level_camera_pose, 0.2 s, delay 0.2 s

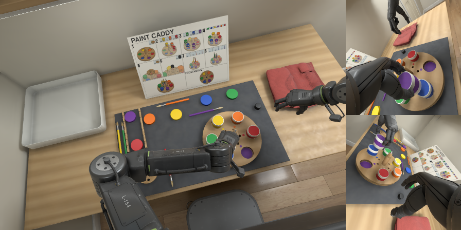R 364 742 323, 0 100 0, -95 0 31, 61, tips 13 2 105, 20 76 106, 5 76 105, -9 34 55, -18 33 50. L 137 765 195, 0 100 0, -56 1 -83, 41, tips 13 -11 105, 20 -64 105, 5 -64 105, -8 -35 47, -18 -34 43. Base. Camera 894, -8 91 40, 100 9 0
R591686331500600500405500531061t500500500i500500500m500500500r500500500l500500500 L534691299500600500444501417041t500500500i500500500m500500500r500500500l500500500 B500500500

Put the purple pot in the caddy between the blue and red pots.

R591686331500600500405500530061 L556697299501600500440501420026t502480497i499509499m500509498r500500501
